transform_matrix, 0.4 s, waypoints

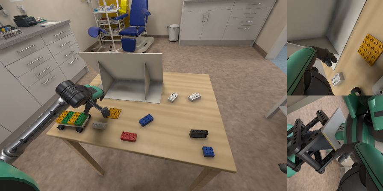R 270 -160 240, 5 47 -88, -99 11 0, 76, tips 15 1 124, 24 92 125, 6 92 125, -10 40 66, -21 39 60. L 446 400 99, 1 50 -87, -100 2 0, 79, tips 15 0 124, 23 -94 126, 6 -94 125, -10 -40 65, -21 -39 60. Base. Head 20 32. Camera 174 31 489, 68 29 -68, 33 -94 -7
right matrix: -0.094 -0.994 0.054 0.270 -0.874 0.108 0.473 -0.160 -0.476 -0.003 -0.879 0.240; gripper: 0.076; thumb: 0.015 0.001 0.124; index: 0.024 0.092 0.125; middle: 0.006 0.092 0.125; ring: -0.010 0.040 0.066; little: -0.021 0.039 0.060
left matrix: -0.023 -1.000 0.008 0.446 -0.865 0.024 0.501 0.400 -0.501 0.004 -0.866 0.099; gripper: 0.079; thumb: 0.015 0.000 0.124; index: 0.023 -0.094 0.126; middle: 0.006 -0.094 0.125; ring: -0.010 -0.040 0.065; little: -0.021 -0.039 0.060
base: 0.000 0.000 0.000
head: 0.349 0.550

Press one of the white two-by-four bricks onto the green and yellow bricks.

right matrix: -0.094 -0.994 0.053 0.270 -0.874 0.108 0.474 -0.160 -0.477 -0.002 -0.879 0.240; little: -0.021 0.040 0.059
left matrix: -0.211 -0.970 0.123 0.521 -0.835 0.244 0.493 0.273 -0.508 0.001 -0.862 0.099; ring: -0.010 -0.041 0.066; little: -0.021 -0.039 0.059
head: 0.347 0.552
